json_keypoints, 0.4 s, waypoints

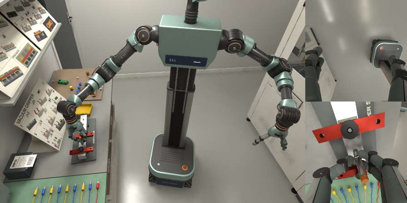R 482 -552 99, 9 12 -99, -20 97 10, 8, tips 0 -13 145, 12 12 146, -12 13 146. L 378 502 138, 0 0 -100, 0 -100 0, 126, tips 0 75 145, 12 -74 147, -12 -74 147. Base. Camera 1136 -39 1046, -74 -11 -66, -15 99 1
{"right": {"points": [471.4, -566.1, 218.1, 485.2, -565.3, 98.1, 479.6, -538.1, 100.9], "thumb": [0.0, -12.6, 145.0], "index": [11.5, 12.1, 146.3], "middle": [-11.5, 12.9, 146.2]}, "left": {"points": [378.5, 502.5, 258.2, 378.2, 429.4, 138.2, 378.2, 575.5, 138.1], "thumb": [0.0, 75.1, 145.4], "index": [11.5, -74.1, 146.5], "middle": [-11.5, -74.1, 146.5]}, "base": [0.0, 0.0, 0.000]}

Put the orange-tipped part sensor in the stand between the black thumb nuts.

{"right": {"points": [459.7, -579.2, 215.6, 482.1, -563.5, 98.3, 477.9, -544.2, 101.8], "thumb": [0.0, -8.8, 143.9], "index": [11.5, 9.1, 145.1], "middle": [-11.5, 7.0, 144.2]}, "left": {"points": [378.1, 502.3, 258.4, 377.9, 429.3, 138.4, 377.9, 575.4, 138.4]}, "base": [-0.1, 0.0, 0.000]}
